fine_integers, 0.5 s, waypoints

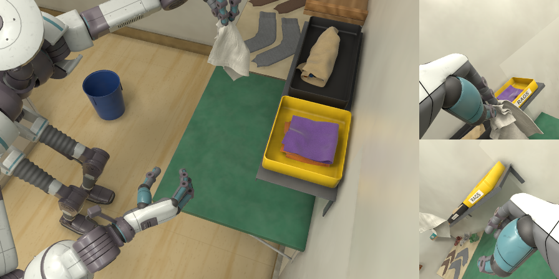R 708 -153 1101, -16 97 -17, 99 16 1, 49, tips 21 23 153, 30 93 155, 5 93 154. L 745 201 1353, 44 -24 -87, -76 41 -50, 0, tips 20 -45 154, 31 -63 155, 6 -62 155. Base. Camera 962 -535 1918, -19 53 -83, 95 32 -1
70834,-15330,110118,-12024,-14194,-10189,4893,2105,2331,15290,3022,9258,15472,537,9270,15442,74519,20125,135252,-14311,24047,-6427,0,1988,-4471,15363,3053,-6260,15469,627,-6214,15491,0,0,0

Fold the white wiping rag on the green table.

70801,-15363,110092,-12026,-14196,-10188,4817,2117,2373,15292,3016,9177,15467,540,9278,15438,74558,20219,135725,-14319,24016,-6442,0,2396,-7361,14197,2886,-4554,14649,690,-5140,14934,-14,-1,-1
